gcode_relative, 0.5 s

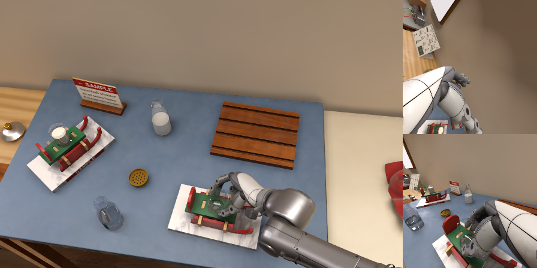R 399 -322 111, -2 63 -77, 100 9 4, 38, tips 13 19 134, 26 74 136, 8 73 135, -12 46 60. L 551 348 654, 58 -80 -17, -72 -60 35, 104, tips 9 10 133, 25 -112 135, 6 -113 135, -11 -113 131. Camera 28 -282 996, 55 -2 -83, -11 -99 -5

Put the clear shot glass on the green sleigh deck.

T1 G91 G1 X0.3 Y1.6 Z8.2 A-4.2 B-0.6 C0.1 S22.9
T2 G91 G1 X0.1 Y0.7 Z-0.2
